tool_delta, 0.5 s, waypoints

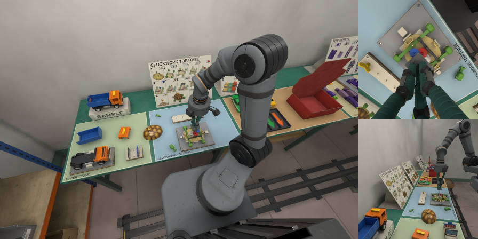R 91 649 429, 0 100 0, 25 0 -97, 8. Base. Head -13 54. Camera 768, 0 81 58, 100 0 0

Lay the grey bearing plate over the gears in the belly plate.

R500500512500500500492 B500500500
